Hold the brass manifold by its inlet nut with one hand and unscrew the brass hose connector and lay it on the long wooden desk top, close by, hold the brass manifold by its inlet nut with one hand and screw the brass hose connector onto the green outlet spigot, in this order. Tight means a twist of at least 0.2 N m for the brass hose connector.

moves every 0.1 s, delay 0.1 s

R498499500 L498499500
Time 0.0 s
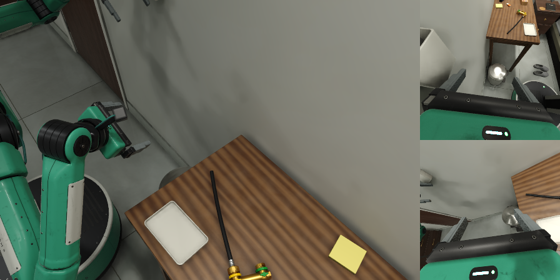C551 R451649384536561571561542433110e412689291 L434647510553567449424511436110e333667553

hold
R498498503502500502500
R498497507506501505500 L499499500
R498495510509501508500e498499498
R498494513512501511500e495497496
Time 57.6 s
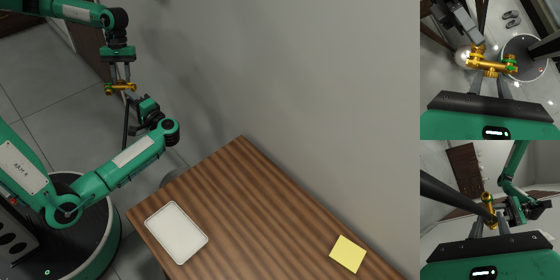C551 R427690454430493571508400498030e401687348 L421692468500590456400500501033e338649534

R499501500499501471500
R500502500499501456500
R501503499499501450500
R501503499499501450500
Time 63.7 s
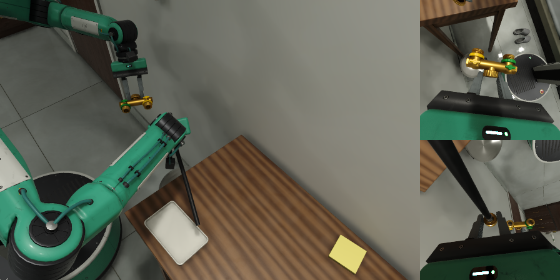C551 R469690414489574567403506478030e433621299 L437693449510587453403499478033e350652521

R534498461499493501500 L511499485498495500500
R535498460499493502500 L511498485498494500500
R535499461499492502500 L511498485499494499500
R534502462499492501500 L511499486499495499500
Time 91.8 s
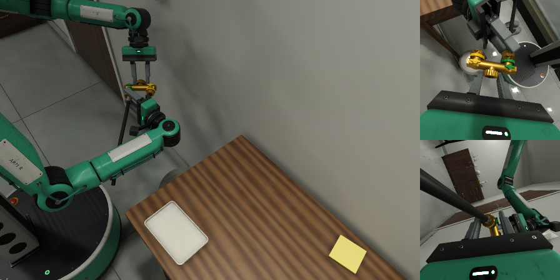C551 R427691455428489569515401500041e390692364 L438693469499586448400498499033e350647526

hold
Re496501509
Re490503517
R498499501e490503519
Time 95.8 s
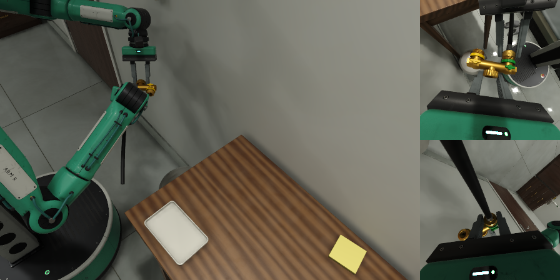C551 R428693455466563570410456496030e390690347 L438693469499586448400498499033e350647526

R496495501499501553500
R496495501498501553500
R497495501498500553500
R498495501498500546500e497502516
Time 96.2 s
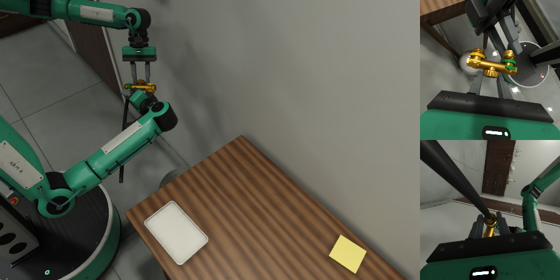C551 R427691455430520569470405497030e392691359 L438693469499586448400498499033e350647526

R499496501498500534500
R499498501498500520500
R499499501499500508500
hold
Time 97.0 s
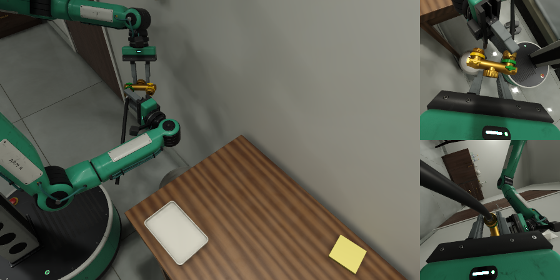C551 R427690455428489569515401499030e390692364 L438693469499586448400498499033e350647526

hold
hold
R498499501500500500511
hold
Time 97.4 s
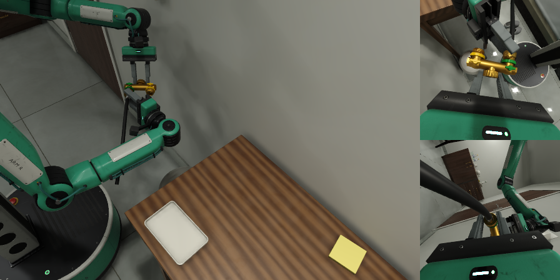C551 R427690455428489569515401499030e390692364 L438693469499586448400498499033e350647526

hold
R499499500
hold
Re495502510
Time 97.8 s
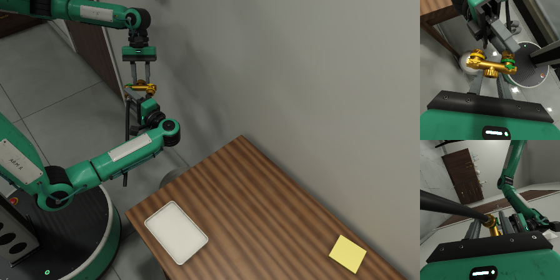C551 R427690455428489569515401499041e390692364 L438693469499586448400498499033e350647526

Re490503518
R498499500500500496500e493502514
R499500500500501477500e513496485
R499502499501501458500
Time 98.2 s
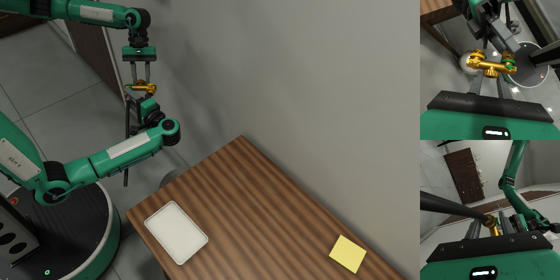C551 R427691455428491569513401499041e387693369 L438693469499586448400498499033e350647526

R500503497501500449500
R501503499501500447500
R502502500501501448500
R502502500501501448500
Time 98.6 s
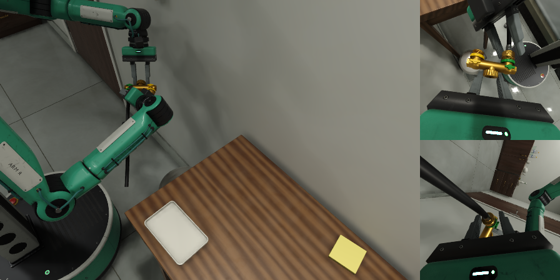C551 R427692455444544570436423498041e392691356 L438693469499586449400498499033e350647526

R503501499501500447500
R503500499501500448500
R503500500502501448500e477499476
R503499500502501448500
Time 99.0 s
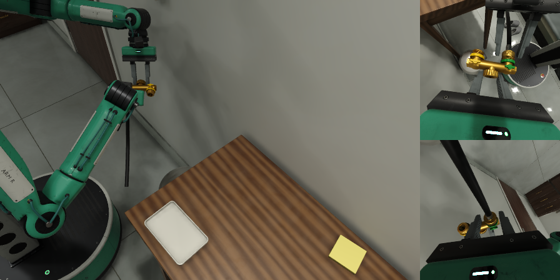C551 R429693455492570571400492497041e389689343 L438693469499586449400498499033e350647526

R503498500501501448500
R503498500501501447500e452499484
R503498500502501447500
R501497499502502448500e431498499
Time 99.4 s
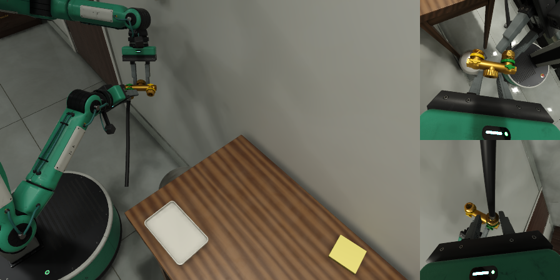C551 R431692455544552573425566498042e373688334 L438693469499586449400498499033e350647526

R500496499502502451500e422497515
R499496500501501455500e419495533
R498497501501500461500
R498498501501500468475
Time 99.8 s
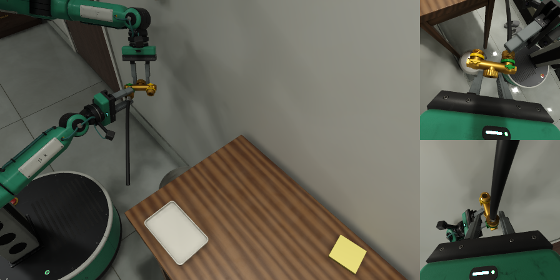C551 R431690455568508573487599501042e341687339 L438693469499586449400498499033e350647526

R498499500501500480500
R498498500501500492500
hold
hold
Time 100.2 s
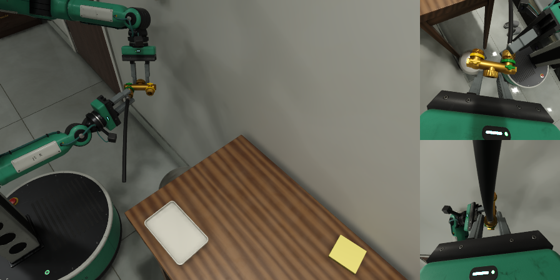C551 R431691455568491573512599501030e324684355 L438693469498585448400497499033e350647526

R500498500500500510500
R501499500500500526500
R501501499500500536500e571510445
R501503499500500543500
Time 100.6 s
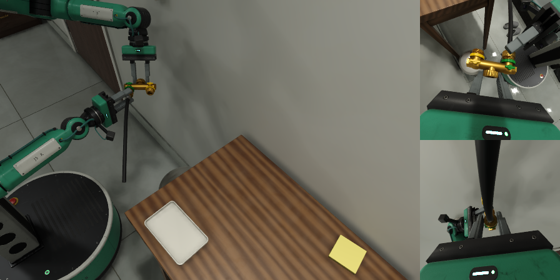C551 R431691455568509572486599501030e333686344 L438693469498585447400497499033e350647525

R499503500499499549500e581506479
R498503501499499552500
R496502502500499553500
R496501501500500553500
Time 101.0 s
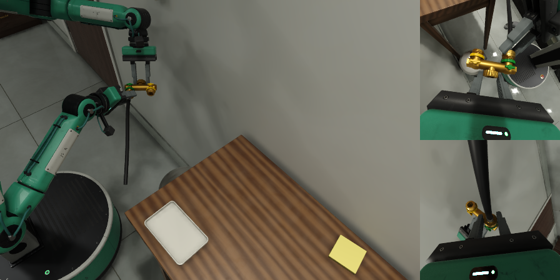C551 R431693455543554572422563498030e367688333 L438693469499585448400498498033e350647526

R495499501499500553500e543503524
R495498501499500552500e532503529
R495497502500501552500e525503529
R496496501499501553500e519503530
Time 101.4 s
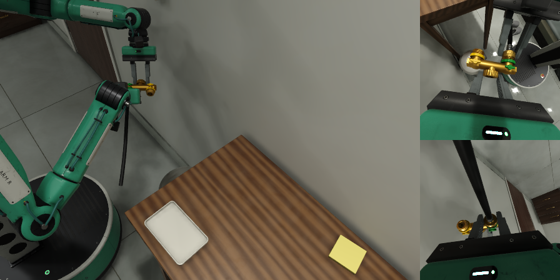C551 R428694455489570571401489496030e386689342 L438693469499586448400498499033e350647526

R496495501499501553500
R497495502499502553500
R497495501498502553500
R498494501498501553500
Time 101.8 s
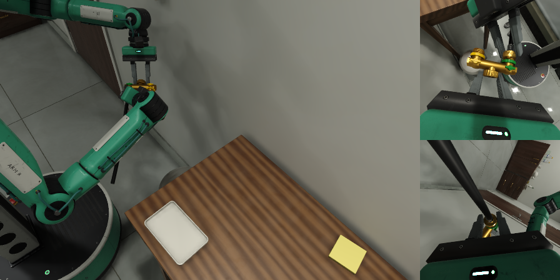C551 R427692455441542569440420497030e393690353 L438693469499586448400498499033e350647526

R498494502498501551500
R499495502498501543500e495503516
R500497501498501532500
R500498501499501517500
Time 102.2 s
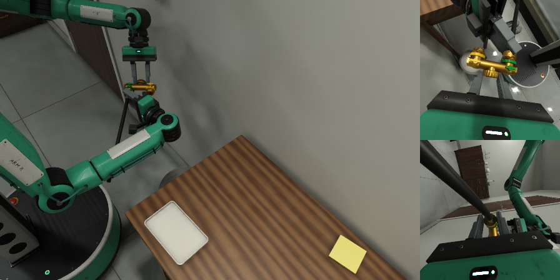C551 R426690455427496568505400499030e391692362 L438693469499586449400498499033e350647526

R500499501499501506500
hold
hold
hold
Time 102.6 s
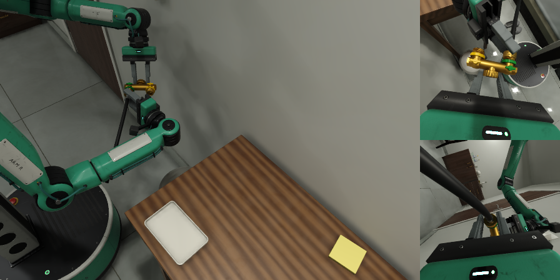C551 R426690455428489568515401499030e390692364 L438693469499586449400498498033e350647526

hold
hold
R500499501500501500511
hold
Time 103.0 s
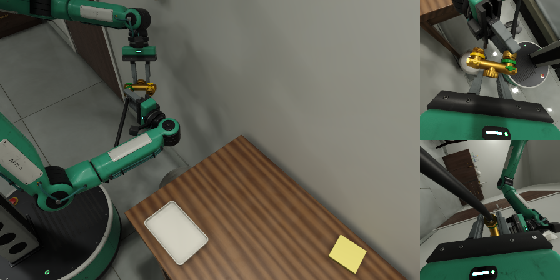C551 R426690455428489568515401499030e390692364 L438693469499586448400498498033e350647526

hold
hold
hold
Re498501507
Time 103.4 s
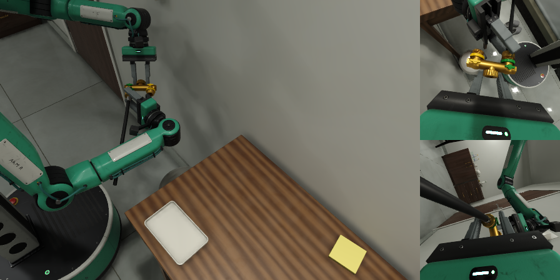C551 R427690455428489569515401499041e390692364 L438693469499586449400498499033e350647526

Re493502514
Re490503519
R498500500500500490500e501500503
R498501500500500469500e518495475
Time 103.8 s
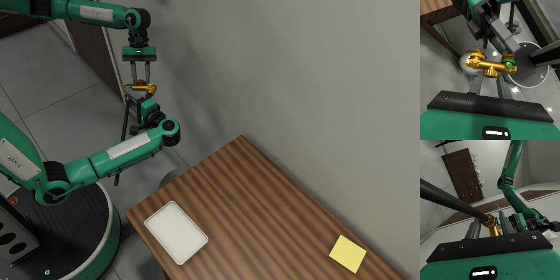C551 R427690455429490569513401499041e387693369 L438693469499586448400498499033e350647526

R499503498501501453500
R500503498502501448500
R501503499501500447500
R502502500501501447500
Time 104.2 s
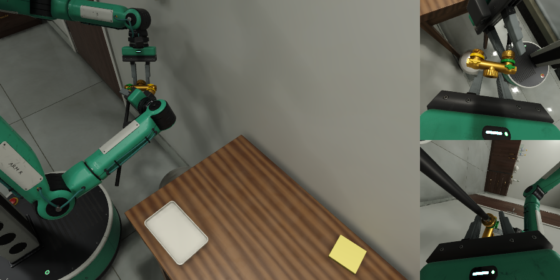C551 R427692455435530570456410498041e392691357 L438693469499586449400498499033e350647526

R502502500501501447500
R503501500501501447500
R504500499501501448500e482498476
R503500499501501448500e473499478
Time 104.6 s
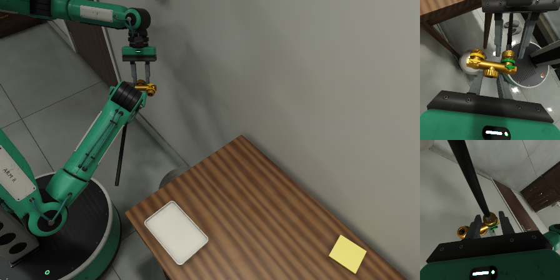C551 R428693455478567571404471498041e390689345 L438693469499586449400498499033e350647526

R503500500501501448500
R503498500501501448500e458499481
R503497500501501448500
R503497500502501447500
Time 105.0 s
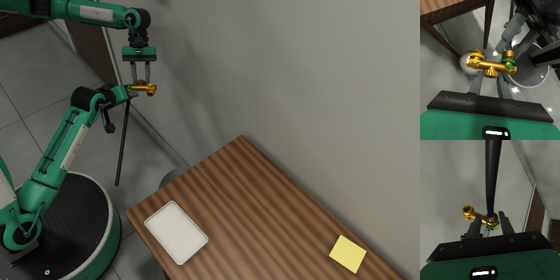C551 R430692455538558573417556499041e376688335 L438693469499586449400498499033e350647526

R501497500502501449500e428498505
R500496500501501452500
R499496500501501456500
R497498500501500464500
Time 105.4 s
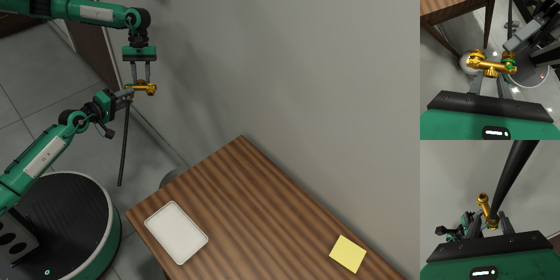C551 R432691455565520573470595501042e347687336 L438693469499586448400498498033e350647526

R496500500501500473476e448492550
R498500500501500485500
R499499499500501495500
hold
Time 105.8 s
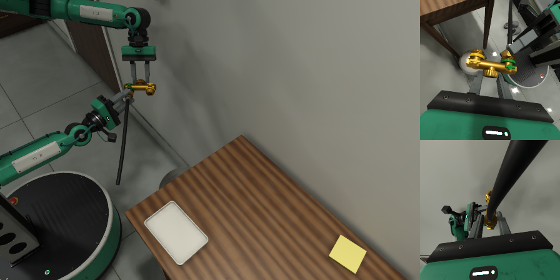C551 R431691455568491573512599501031e325684354 L438693469499585448400498499033e350647525

R500498499500500503500
R501499500500500517500
R501500500500500532500e557510450
R501502499500500541500
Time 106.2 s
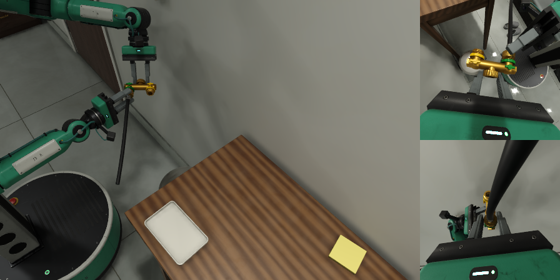C551 R431691455569504572494600501031e329685348 L438693469499585448400497498033e350647525

R500503499500499547500e581508469
R498504500499499551500
R496503502499499552500
R496502502499500552500
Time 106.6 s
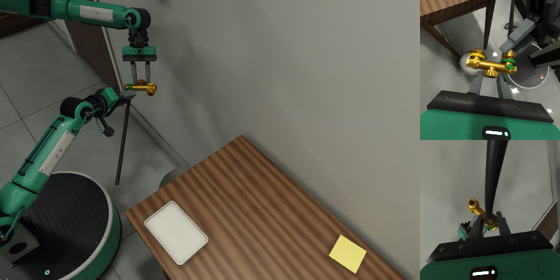C551 R431693455548549573429570499031e361689334 L438693469499585448400498498033e350647526

R495500501499500553500e548503522
R495498501500500553500e538503527
R495498501500500553500e530503529
R495497501499500552500e523503530
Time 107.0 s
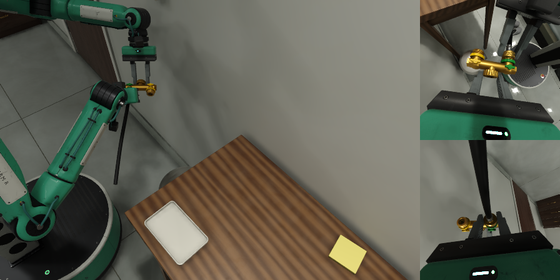C551 R429694455496570571400498497030e383690342 L438693469499586448400498498033e349647526

R495495501499501553500e517503531
R495495501499501553500e510503531
R496495501498501553500e506503530
R496494501498501553500
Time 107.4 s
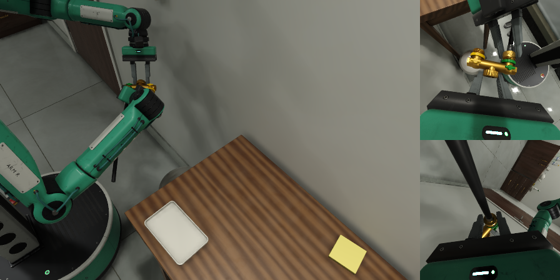C551 R427693455446547570432427496030e391691354 L438693469499586448400498499033e350647526

R497494501498500553500e501502520
R498495501498500548500e506499506
R499496501498500536500e504499501
R499497500499500523500
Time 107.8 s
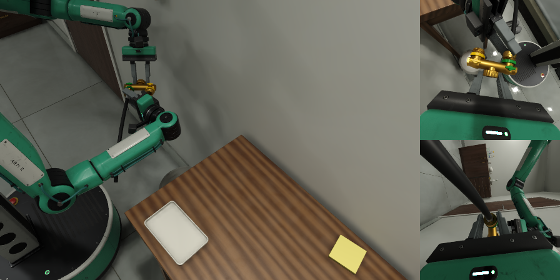C551 R426691455427499569500400498030e392692362 L438693469499586449400498499033e350647526

R498498500499500510500
hold
hold
R499499500500501500511
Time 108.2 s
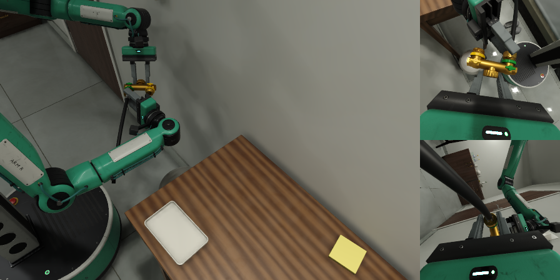C551 R426690455428489569514401499030e391692362 L438693469499586448400498499033e350647526

hold
hold
hold
hold
Re498501508
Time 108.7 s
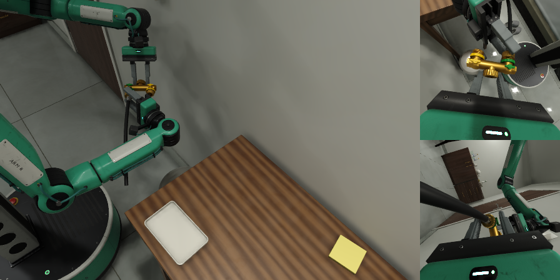C551 R426690455429489569514401499042e391692362 L438693469499586448400498499033e350647526

Re493503516
Re491503519
R498500501500500486500e498501510
R498502500500500464500
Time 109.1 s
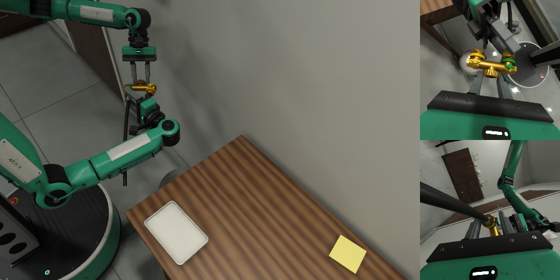C551 R426690455429489569514401499042e387693367 L438693469499586448400498499033e350647526

R500502499501501451500
R501503498502500448500
R502503499501500447500
R502502500501501448500e496498476
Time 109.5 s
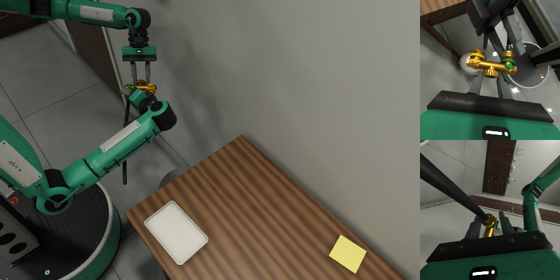C551 R427692455437534570451413498041e390692360 L438693469499586448400498499033e350647526

R502502500502501448500
R503501500501501447500
R503500499501501447500e480497474
R503500499501501448500
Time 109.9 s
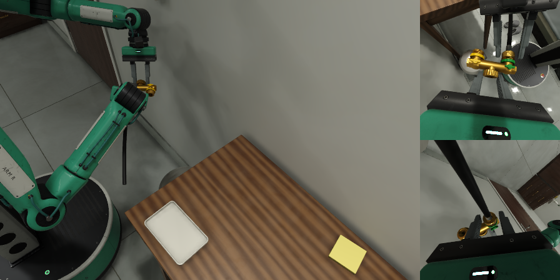C551 R428693455480568571403475497041e387691348 L438693469499586449400498499033e350647526

R503500500501501448500
R504498500502501448500e456497480
R503497500502501448500
R502497500501501447500
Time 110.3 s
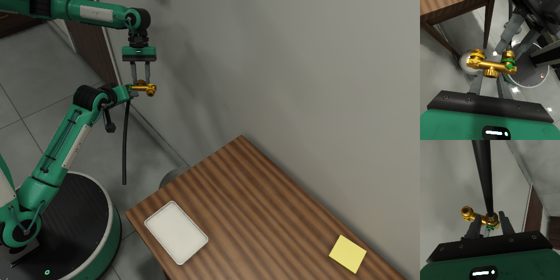C551 R430693455534560573414551498041e372689337 L438693469499586449400498499033e350647526

R501497500501501449500
R500496500502501453500
R498497500502501458500
R497498500501500465500
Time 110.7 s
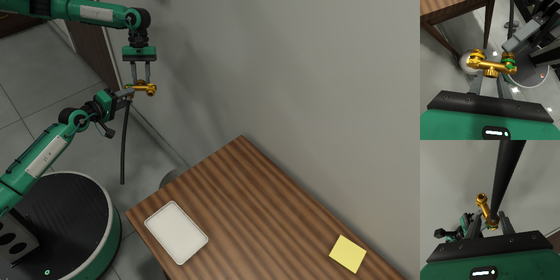C551 R432691455566517573474597501042e344687338 L438693469499586449400498499033e350647526

R497498501500500474475e458493544
R498499500500500487500
hold
hold
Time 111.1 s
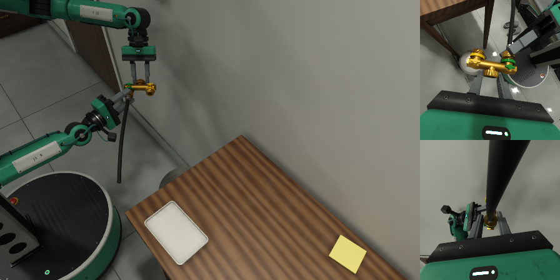C551 R431691455568491573513599501031e325684354 L438693469498585448400497499033e350647525

R499498500501500505500
R500499500500500520500
R501500500500500534500
R501502498499500540500e575510454
